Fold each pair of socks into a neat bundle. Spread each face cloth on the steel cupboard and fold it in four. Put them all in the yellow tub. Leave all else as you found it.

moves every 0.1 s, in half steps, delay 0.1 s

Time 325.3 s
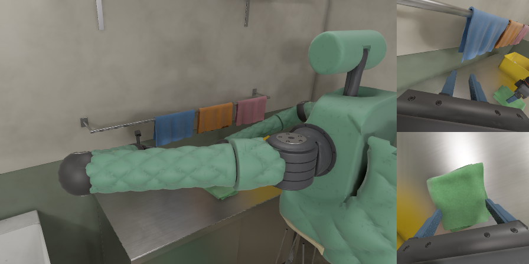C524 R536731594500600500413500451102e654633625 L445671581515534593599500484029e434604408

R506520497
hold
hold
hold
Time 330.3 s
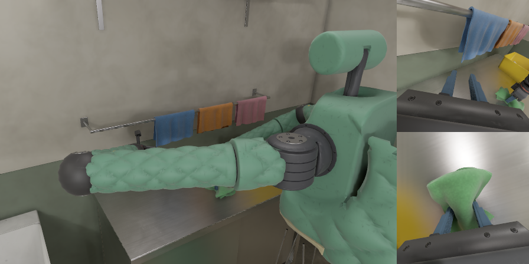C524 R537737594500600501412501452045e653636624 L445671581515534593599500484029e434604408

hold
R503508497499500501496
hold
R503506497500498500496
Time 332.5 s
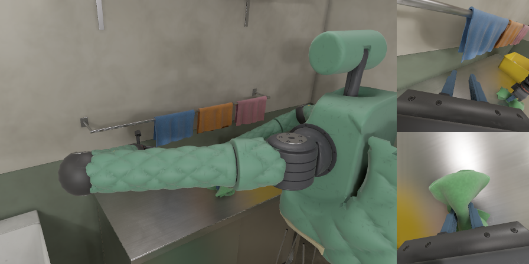C524 R537737594500600501413501452025e653636624 L445671581515534593599500484029e434604409

hold
hold
hold
R504496499
R504488499
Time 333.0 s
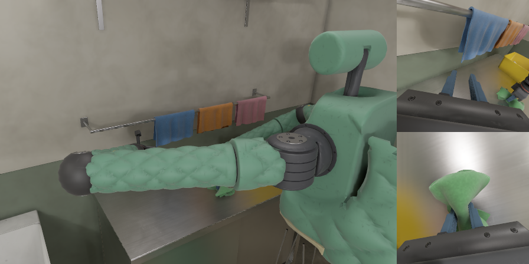C524 R537737594500600501412500452025e654636624 L445671581515534593599500484029e434604409

R506470497
R506450497500500500505
R508434500
R511424500
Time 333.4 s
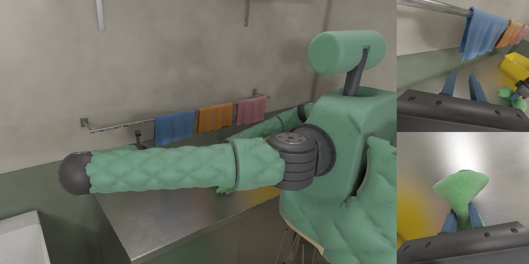C524 R538727594500600501412500452024e656631625 L444671581515534593599500484029e434604408

R518422505499500499500e497466508
R526428511
R536430518
R543436523
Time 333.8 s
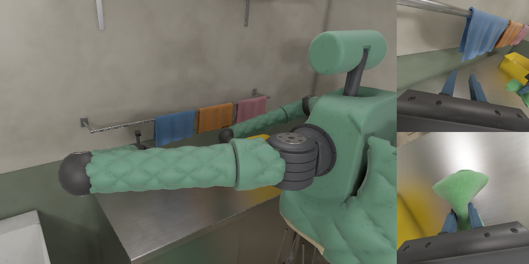C524 R542710597500600500412500452024e663622627 L444671581515534593599500484029e434604408

R549442526
R553448528
R560454532
R565464535
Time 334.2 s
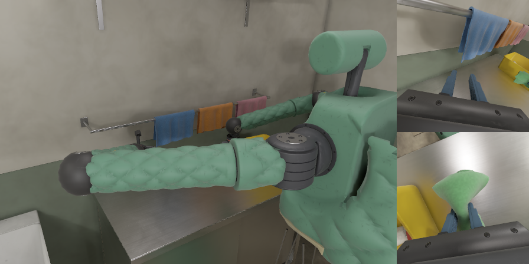C524 R551700602500600500412500452024e673617628 L445671581515534593599500484029e434604408

R569474537e545484496
R569482537
R569484540
R571488541
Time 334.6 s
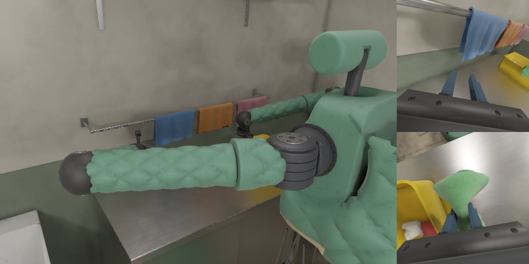C524 R565694610500600500412500452024e689612626 L445671581515534593599500484029e434604408

R569490540
R572492540
R572492540
R572494540e533496489
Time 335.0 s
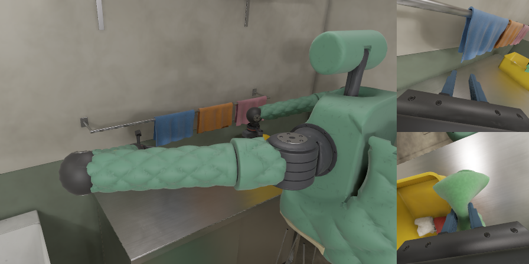C524 R580692619500600500412500452024e705609622 L445671581515534593599500484029e434604408

R571498538e526496490
R569500540e526496490
R568506538e522498491
R568512538
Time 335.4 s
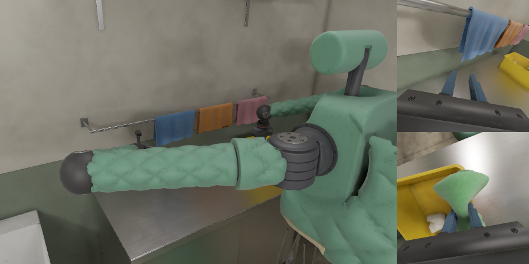C524 R595691629500600500412500452024e719607617 L445671581515534593599500484029e434603409

R571518538
R568522538
R565530535
R558538531
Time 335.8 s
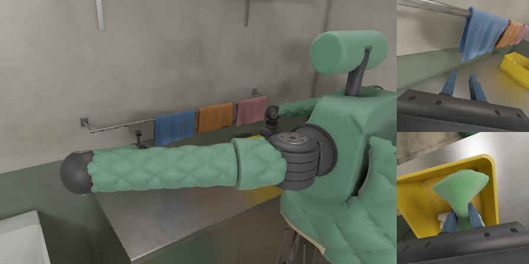C524 R610696638500600500412500452024e733606609 L445671581515535593599500484029e434603409

R546554523
R529570514
R517576506
R510578502e448530529
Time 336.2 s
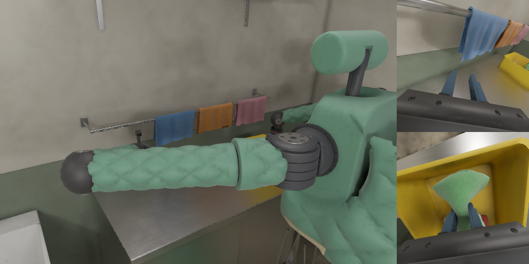C524 R618710643500600500412500452024e735609608 L445671581515535593599500484029e434603409

R504572499e446526530
R501558499
R503542497
R503528497
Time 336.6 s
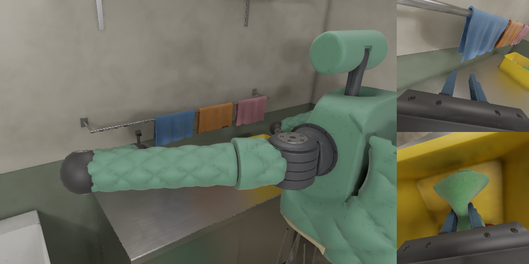C524 R618722643500600500412500452024e732611609 L445671582515535593599500484029e434603409

hold
hold
hold
R500500497
hold
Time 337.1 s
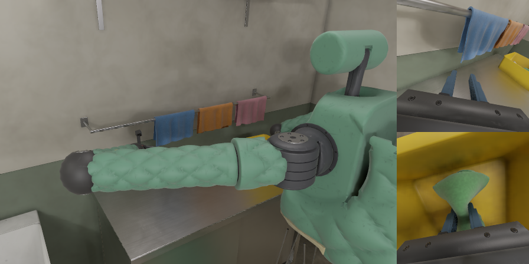C524 R618724643500600500412500452024e731612610 L445671581515535593599500484029e434603409

R499500496
R497498494
hold
hold
hold
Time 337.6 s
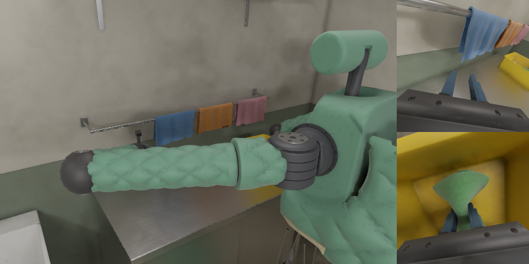C524 R618724643500600500412500452024e731612610 L445671581515535593599500484029e434603409

R503512497
R503522497
R501528499
R501526499500500500510
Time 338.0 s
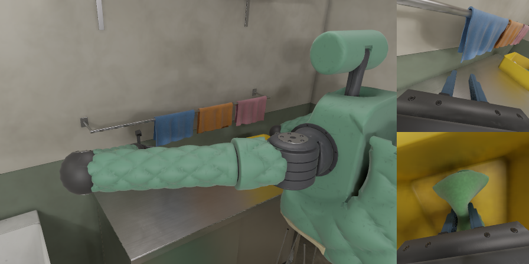C524 R618727643500600500412500452024e730613610 L445671581515535593599500484029e434603409

R501520499500500500508
R500510497500500500526
R500508497
R502508496501500501536
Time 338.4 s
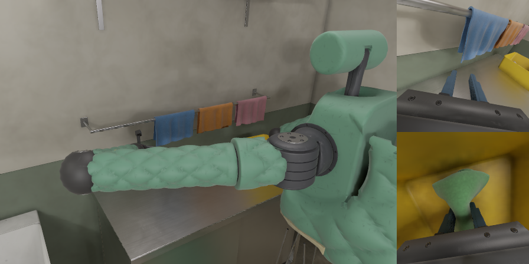C524 R618731643500600499412500452032e729615611 L445671582515535593599500484029e434603409

R502510496
R503510497500500500528
R501510499
R500510497500500500514
